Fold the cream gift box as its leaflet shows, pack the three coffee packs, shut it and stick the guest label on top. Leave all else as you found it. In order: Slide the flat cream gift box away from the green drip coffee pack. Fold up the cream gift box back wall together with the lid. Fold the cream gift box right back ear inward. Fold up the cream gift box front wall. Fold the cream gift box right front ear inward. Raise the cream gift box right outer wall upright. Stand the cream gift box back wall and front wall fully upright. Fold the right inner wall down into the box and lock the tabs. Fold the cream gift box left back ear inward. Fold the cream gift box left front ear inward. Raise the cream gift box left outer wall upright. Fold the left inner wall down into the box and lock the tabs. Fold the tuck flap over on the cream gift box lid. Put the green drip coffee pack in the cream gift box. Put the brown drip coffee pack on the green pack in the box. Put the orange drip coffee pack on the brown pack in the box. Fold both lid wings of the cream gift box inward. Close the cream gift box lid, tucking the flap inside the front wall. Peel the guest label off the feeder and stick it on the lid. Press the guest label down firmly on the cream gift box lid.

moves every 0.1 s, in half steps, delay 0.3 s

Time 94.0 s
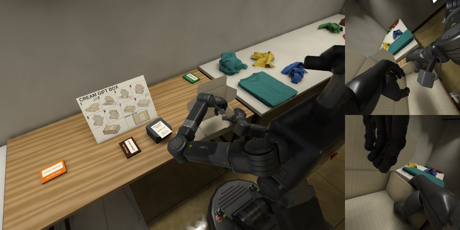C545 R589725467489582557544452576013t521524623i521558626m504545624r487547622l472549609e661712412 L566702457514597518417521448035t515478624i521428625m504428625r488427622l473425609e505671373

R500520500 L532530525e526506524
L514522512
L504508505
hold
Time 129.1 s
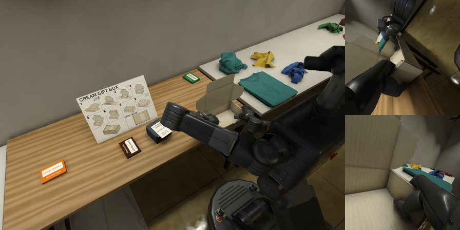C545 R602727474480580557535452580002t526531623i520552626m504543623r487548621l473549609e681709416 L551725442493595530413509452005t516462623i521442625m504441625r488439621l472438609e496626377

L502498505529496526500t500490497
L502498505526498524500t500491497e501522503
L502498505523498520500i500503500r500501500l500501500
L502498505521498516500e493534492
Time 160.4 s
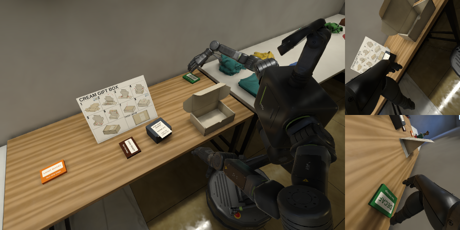C545 R537704578469589532422496437096t515488623i521603625m504606625r487606622l472604602e627667531 L528700365476597497522502402096t515512623i521396625m504394625r488393621l472396602e566610282

hold
R499496497500498500500
hold
hold
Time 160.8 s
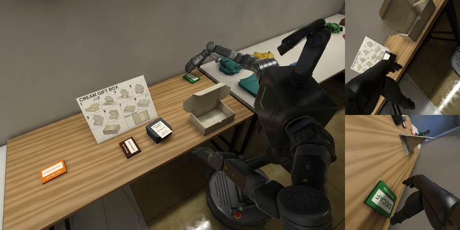C545 R533707581469589533422496437096t515488623i521603625m504606625r487606622l472604602e622666532 L528700365476597497522502402096t515512623i521396625m504394625r488393621l472396602e566610282

hold
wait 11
R496520502e496500500
R493544508
R493560512500502500500
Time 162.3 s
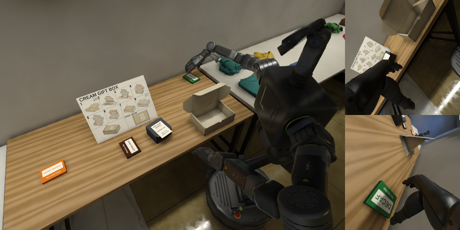C545 R533707581468589532423496436096t515488623i521603625m504606625r487606622l472604602e622666532 L528700365476597497522502402096t515512623i521396625m504394625r488393621l472396602e566610283

R491560511
R493556508
R496550502
R500540500
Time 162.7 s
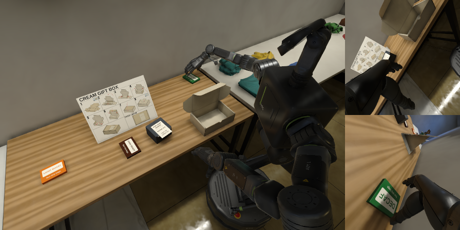C545 R532716583469589532423496437096t515488623i521603625m504606625r487606622l472604602e617668531 L528700365476597497522502402096t515512623i521396625m504394625r488393621l472396602e566610282

R501532498
R501516498
hold
R500498500
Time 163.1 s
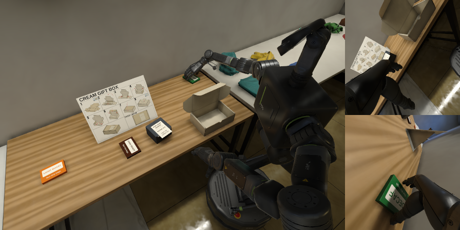C545 R531725584469589532423496437096t515488623i521603625m504606625r487606622l472604602e614671530 L528700365476597497522502402096t515512623i521396625m504394625r488393621l472396602e566610283

hold
hold
hold
Rt500508502i500498501m500497500r500497500l500498501
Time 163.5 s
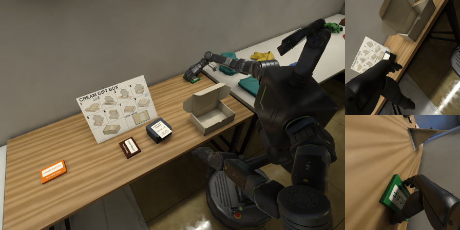C545 R532728584468589532423496437096t515488623i521603625m504606625r487606622l472604602e613672529 L528700365476597497522502402096t515512623i521396625m504394625r488393621l472396602e566610282

Rt500510502i500496501m500495500r500495500l500496502
Rm500495500r500495500l500498501
Rt500505500i501496500m500495500r500495500
Rt500499500i500501500m500495500r500495500
Rt500498500i500502500m500495500r500495500
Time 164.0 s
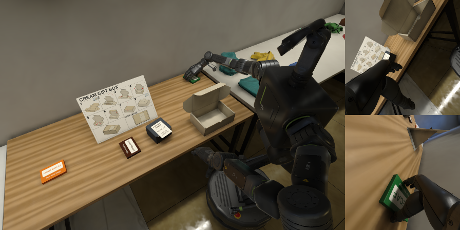C545 R532728584469589532423496437091t515495625i520601626m504602625r487602622l472601604e613672529 L528700365476597497522502402096t515512623i521396625m504394625r488393621l472396602e566610282

Rt500504501i500498500m499500500r500496500l500497502
Rt500511501i500495501m500501500l500494503
Rt500515501i500494501m500499500
Ri500494501m500496500
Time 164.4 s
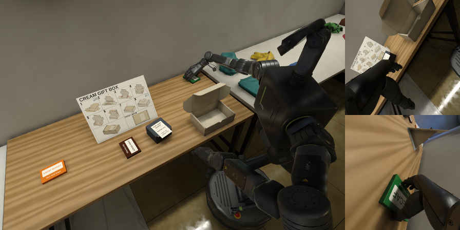C545 R531728584469589532423496437091t515494624i521602625m504598625r487597621l472602604e613672529 L528700365476597497522502402096t515512623i521396625m504394625r488393621l472396602e566610282

Ri500493501m500495500
Ri500493501r500499500
hold
hold
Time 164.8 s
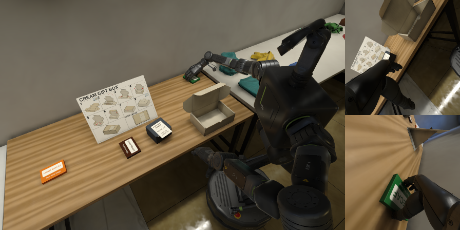C545 R532728584469589532423496437086t515499625i521599626m504599625r487595621l472596607e613672529 L528700365476597497522502402096t515512623i521396625m504394625r488393621l472396602e566610282

hold
hold
R501496498
R503496499
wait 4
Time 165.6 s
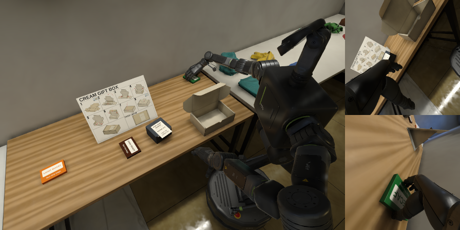C545 R532728584469589532423496437085t515499625i521599626m504599625r487594621l472596607e613672529 L528700365476597497522502402096t515512623i521396625m504394625r488393621l472396602e566610283

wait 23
R499466497
R502434497
R515414486
R532416472
R551428455
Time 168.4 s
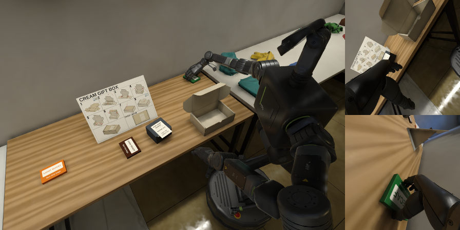C545 R532724584468589532423496437085t515499625i521599626m504599625r487594621l472596607e616670531 L528700366476597497522502402096t515512623i521396625m504394625r488393621l472396602e566610283

R564444444
R574456438e591514469
R573458440e584512465
R570460441
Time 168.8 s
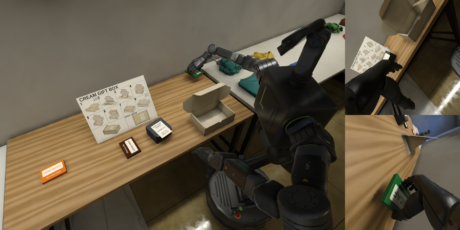C545 R539708578468589533423496437085t515499625i521599626m504599625r487594621l472596607e631669529 L528700365476597497522502402096t515512623i521396625m504394625r488393621l472396602e566610283

R566462445
R558466450
R550472457t500510501i499494501m501495501
R539478464
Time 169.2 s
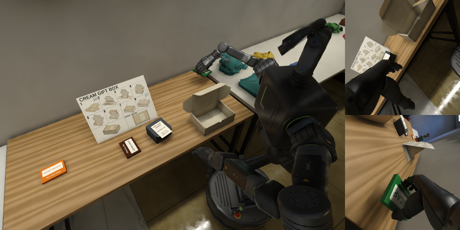C545 R554700566468589533423496437085t515499625i521599626m504599625r487594621l472596607e647672522 L528700365476597497522502402096t515512623i521396625m504394625r488393621l472396602e566610283

R530482471
R517488482500500500500
hold
hold
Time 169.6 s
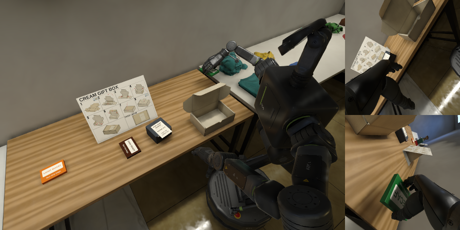C545 R564694558468589533423496437085t515498625i521598626m505599625r487594621l472596607e655673516 L528700365476597497522502402096t515512623i521396625m504394625r488393621l472396602e566610283

hold
hold
hold
R497498498
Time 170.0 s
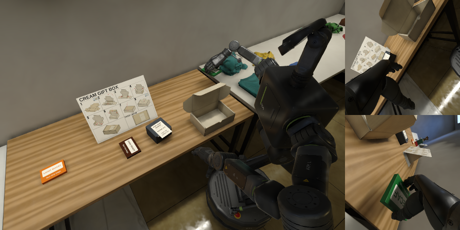C545 R566694556468589533422496437085t515498625i521598626m505599625r487594621l472596607e656673515 L528700365476597497522502402096t515512623i521396625m504394625r488393621l472396602e566610283

hold
hold
R497498498
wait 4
B500503495
B501509486
B502516474
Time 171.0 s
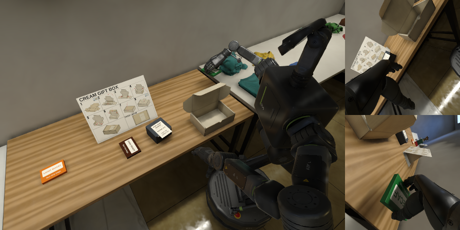C545 R565694556468589533423496437085t515498625i521598626m505599625r487594621l472596607e656673515 L528700365476597497522502402096t515512623i521396625m504394625r488393621l472396602e566610283

B503522465
B504527455
B505532447
B506537439
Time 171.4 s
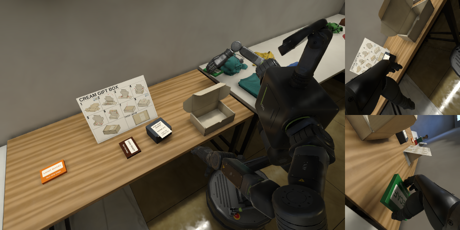C545 R573694555470589534419495441085t515498625i521598626m505599625r487594621l472596607e663673506 L526700366476597498517502401096t515512623i521396625m504394625r488393621l472396602e558610280

B506541434
B507544428
Ri500494501m499496500 B508546424
B508548420
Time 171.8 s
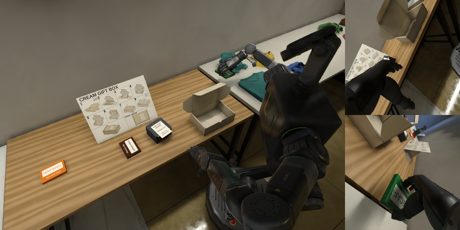C545 R596694546476589539411495455085t515498625i521598626m505599625r487594621l472596607e677673482 L518700367476597502500502400096t515512623i521396625m504394625r488393621l472396602e534610278

B508550418
B509549420
B509548422
B508546424
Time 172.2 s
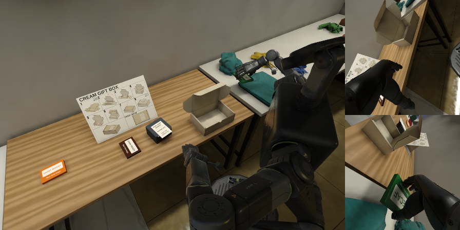C545 R626694527486589543403495477085t515498625i521598625m504599625r487594621l472596607e690673445 L509700371477597508477502403096t515512623i521396625m504394625r488393621l472396602e503610281

B507543429
B507540433
B506536440
B505532447
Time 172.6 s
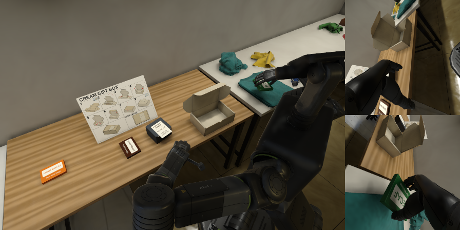C545 R647693505495589545400496498085t515498625i521598625m504599625r487594621l472596607e693673417 L500700376479597512458502409096t515512623i521396625m504394625r488393621l472396602e480610288

R499500502 B503527457
B502521466
B502515476
B501508486
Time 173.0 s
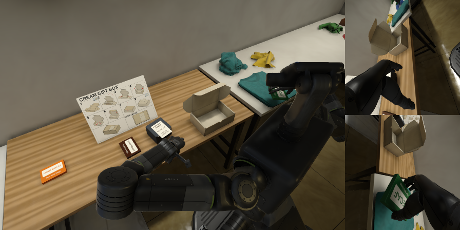C545 R663693479504589545402496518085t515498625i521598625m504599625r487594621l472596607e691673382 L494700383482597516440502420096t515512623i521396625m504394625r488393621l472396602e455610302

B501504495
B502507500
B504516501
B506528500
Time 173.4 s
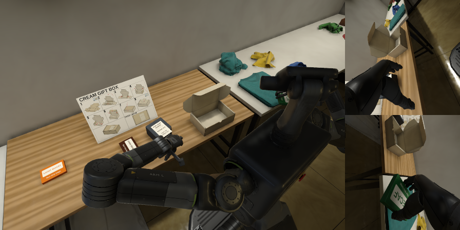C545 R667693471507589545403496524085t515498625i521598625m504599625r487594621l472596607e689673374 L492700386483597517435502424096t515512623i521396625m504394625r488393621l472396602e449610306

B508538499
B510547499
B512553499
B513559499
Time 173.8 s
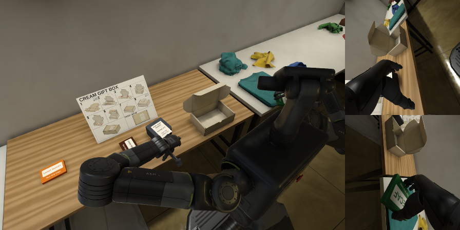C545 R663695469506589545403495524085t515498625i521598625m504599625r487594621l472596607e683673372 L488700384483597517435502424096t515512623i521396625m504394625r488393621l472396602e444610303

B514562499
B515565499
B515565499
B514565499
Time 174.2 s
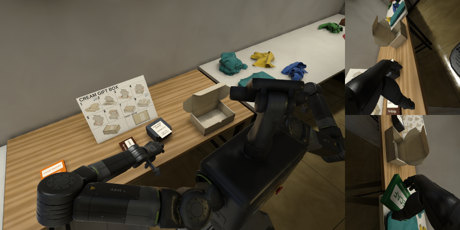C545 R641694459507589545403496524085t515498625i521598625m504599625r487594621l472596607e662673362 L466700374483597517435502424096t515512623i521396625m504394625r488393621l472396602e423610294

B514563499
B513559499
B512553499
B511546499
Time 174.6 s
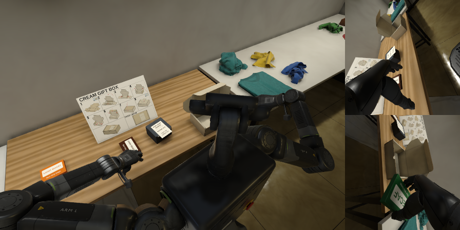C545 R612694445507589545403496524085t515498625i521598625m504599625r487594621l472596607e630673347 L436700361483597517435502424096t515512623i521396625m504394625r488393621l472396602e390610280

B509538499
B506529500
B504519500
B502508500
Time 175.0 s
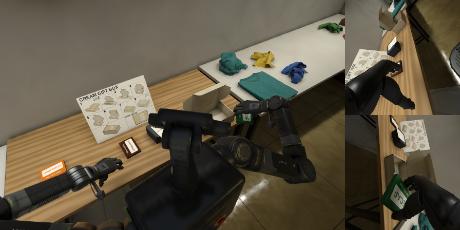C545 R591693436508589545403496525085t515498625i521598625m504599625r487594621l472596607e610673339 L415700352484597517435503424096t515512623i521396625m504394625r488393621l472396602e370610272

hold
hold
hold
hold
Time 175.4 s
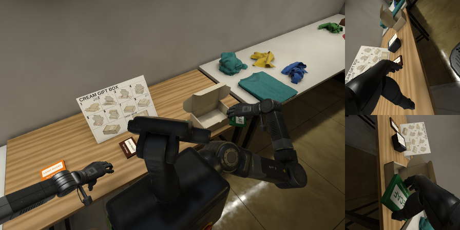C545 R584693433508589545403496525085t515498625i521598625m504599625r487594621l472596607e606673336 L409700349484597517435503424096t515512623i521396625m504394625r488393621l472396602e365610270

hold
hold
Rt499510501i500493502m501496500
hold
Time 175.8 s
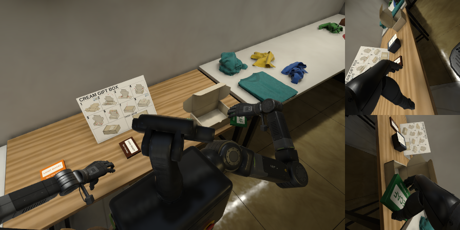C545 R586694434507589545403495525085t515498625i521598625m504599625r487594621l472596607e606673337 L410700350483597517435502424096t515512623i521396625m504394625r488393621l472396602e366610270

hold
hold
hold
hold
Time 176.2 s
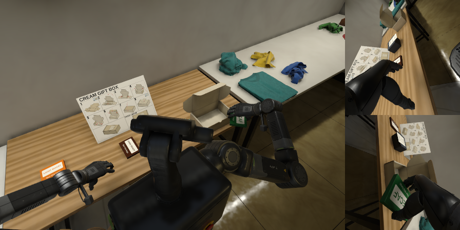C545 R585694433507589545403496525085t515498624i521598626m505598625r487594621l472596607e606673336 L409700350483597517435502424096t515512623i521396625m504394625r488393621l472396602e366610270

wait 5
Rt501510501i499493501m500497500
hold
hold
hold
hold
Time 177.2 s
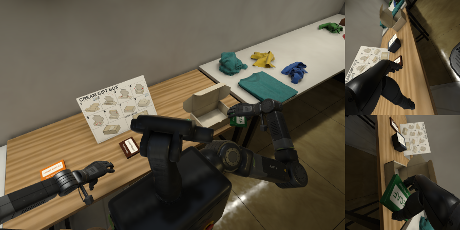C545 R585694433507589545403496525085t515498624i521598626m505598625r487594621l472596607e606673336 L409700350483597517435502424096t515512623i521396625m504394625r488393621l472396602e366610270

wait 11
R479504509500520500500
R461510517498538499500
R447512521500552500500
R442514525501558498500
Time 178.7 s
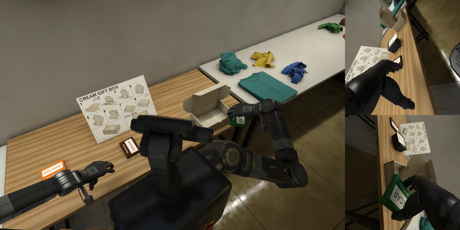C545 R584694434509589544404496529085t515498624i521598626m505598625r487594621l472596607e606674336 L410700350483597517435502424096t515512623i521396625m504394625r488393621l472396602e366610270

R439514527501560498500
R436514532500560500500e481526546
R433516545502558501500e472530574
R432516558502550501500e468524592
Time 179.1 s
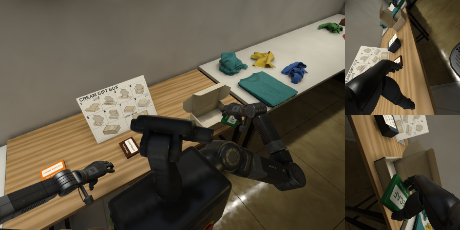C545 R574698438526589537423497563085t515498624i521598626m505598625r487594621l472596607e604676338 L409700350483597517435502424096t515512623i521396625m504394625r488393621l472396602e366610270

R439514567503532499500
R453510567501516498500
R466508556
R474504543
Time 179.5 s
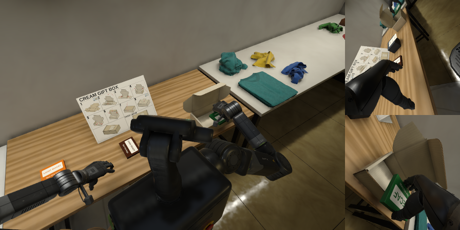C545 R563701447536589527447496584085t515498624i521598626m505598625r487594621l472596607e600680350 L409700350483597517435502424096t515512623i521396625m504394625r488393621l472396602e366610270

R484502523
R493498508502500501500
hold
hold
